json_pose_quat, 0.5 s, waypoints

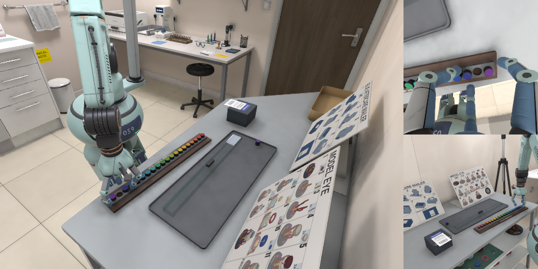R 333 -257 50, 0 1 -100, -74 -67 0, 64, tips 0 -29 147, 55 31 147, -25 14 146. Base. Camera 798 -527 604, -44 69 -58, 84 55 2
{"arm": {"position": [0.333, -0.257, 0.050], "rotation": [0.003, -0.914, 0.406, 0.003], "gripper": 0.064, "thumb": [0.000, -0.029, 0.147], "index": [0.055, 0.031, 0.147], "middle": [-0.025, 0.014, 0.146]}, "base": [0.000, 0.000, 0.000]}

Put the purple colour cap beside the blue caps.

{"arm": {"position": [0.334, -0.253, 0.068], "rotation": [0.004, -0.914, 0.406, 0.004], "gripper": 0.062, "index": [0.048, 0.028, 0.146], "middle": [-0.026, 0.015, 0.146]}}
